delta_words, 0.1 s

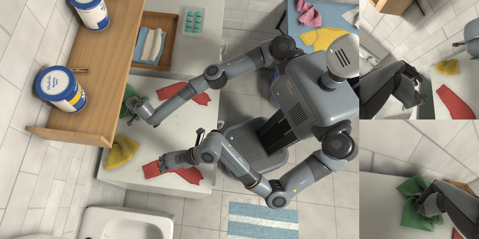R -243 1218 480, 0 100 -1, -64 0 77, 0, tips 15 45 123, 24 51 125, 6 50 125, -13 47 121. L -41 1001 170, -21 98 -4, 96 22 17, 32, tips 17 -23 123, 26 -71 124, 6 -71 124, -15 -72 121. Base. Camera 2095, 0 94 33, 100 0 0

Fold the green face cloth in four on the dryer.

R up 13 tipaway 0t503507496i499495497m500501498r500505500 L left 1 down 1 tipaway 0 open 1t500500500i500500500r500500500 B500500500
